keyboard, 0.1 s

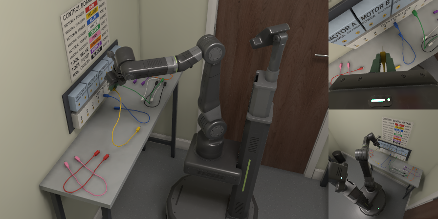R -228 904 1365, -34 88 34, 71 0 71, 13. Base. Camera 1177, 1 60 80, 100 -1 0

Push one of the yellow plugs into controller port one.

> a8 f14 s14 q6 x13
